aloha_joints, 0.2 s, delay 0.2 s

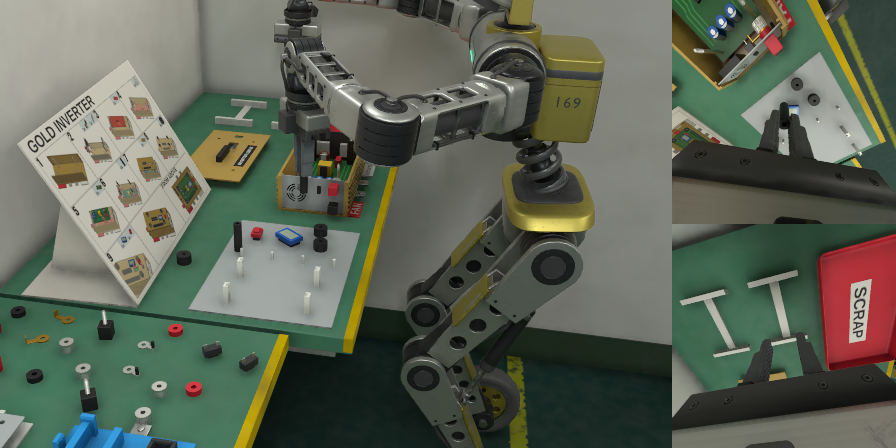R joints 92 54 -87 72 90 -96 -69, 518 -382 136, 0 0 -100, -100 5 0, 33. L joints 90 52 -83 113 93 -97 97, 407 205 136, 0 1 -100, -59 81 0, 14. Torso joints 360. Base. Camera 209 1457 710, 9 -87 -48, -99 -12 3
[1.575, 0.903, -1.453, 1.964, 1.615, -1.685, 1.688, 0.12, 1.610, 0.947, -1.511, 1.260, 1.570, -1.668, -1.208, 0.30, 0.360, 0.000, 0.000, 0.000]

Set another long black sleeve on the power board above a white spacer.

[1.652, 0.586, -1.472, 1.772, 1.668, -1.691, 2.430, 0.00, 1.610, 0.947, -1.511, 1.259, 1.571, -1.669, -1.209, 0.30, 0.359, 0.000, 0.000, 0.000]
